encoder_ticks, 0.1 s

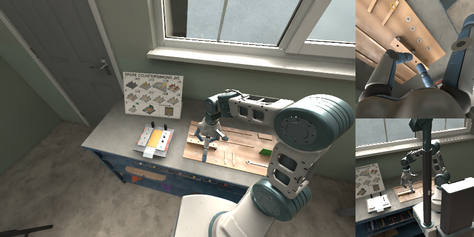R joints 38 -80 11 116 0 53 -48, 439 127 113, 0 0 -100, -2 100 0, 21, tips 0 -20 158, 124 0 138, 0 20 157, -124 0 138. Torso joints 577. Base. Camera 17 182 728, 65 16 -74, 24 -97 0
2476,1135,2176,3368,2048,2646,1499,21,0,-20,158,124,0,138,0,20,157,-124,0,138,577,0,0,2048

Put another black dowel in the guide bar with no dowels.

2479,1136,2181,3374,2048,2635,1505,22,0,-20,157,125,0,138,0,20,157,-124,0,138,577,0,0,2048
